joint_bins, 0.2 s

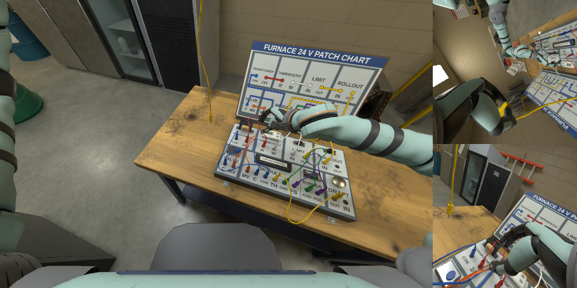R joints 52 71 -49 130 59 -73 107, 477 -168 207, 18 35 -92, 98 -6 16, 37, tips 13 15 105, 20 64 105, 5 64 105. L joints 94 52 -28 85 138 -84 -60, 505 59 588, 72 -51 -47, 58 81 0, 3, tips 15 -27 90, 15 -48 92, 5 -38 52. Torso joints 287. Base. Head 0 49. Camera 113 -1 587, 59 0 -80, 0 -100 0

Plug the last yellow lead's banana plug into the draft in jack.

128 128 128 128 128 128 128 117 128 128 128 128 128 128 128 128 128 128 128 128 128 128 128 128 0 128 128 128 128 128 128 128 128 128 128 128 128 128 128 128
